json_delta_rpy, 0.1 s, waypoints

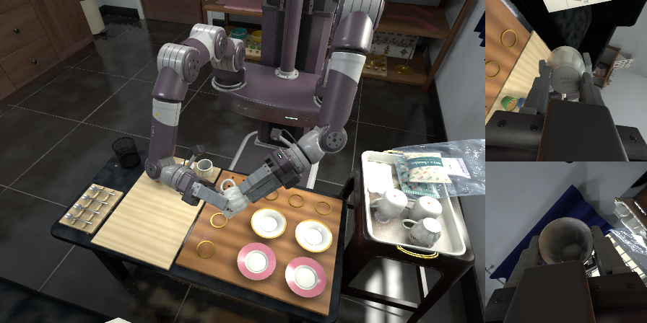R 572 7 245, 24 97 0, -56 13 -82, 67. L 542 51 274, 60 -65 -47, 31 -35 88, 41. Base. Camera 937 179 822, -64 -23 -73, -33 94 -1

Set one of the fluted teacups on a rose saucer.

{"right": {"position": {"x": 0.1, "y": 0.4, "z": -0.6}, "rotation": {"roll": 0.1, "pitch": 0.1, "yaw": -0.1}, "grip": 0.57}, "left": {"position": {"x": 0.8, "y": -0.3, "z": 0.6}, "rotation": {"roll": 0.0, "pitch": 0.0, "yaw": -0.1}, "grip": 0.61}, "base": {"forward": 0.0, "left": 0.1, "turn_left": 0.0}}
